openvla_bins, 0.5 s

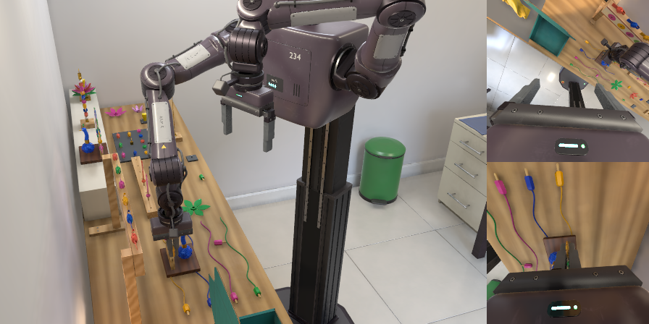R -202 259 1488, -2 83 56, -96 14 -25, 4. L 8 -56 1145, 0 87 50, -73 -34 59, 110. Base. Camera 1083, 0 -87 -50

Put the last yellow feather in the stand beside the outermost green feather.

128 128 128 129 128 128 60 128 128 128 128 128 128 255 128 128 128
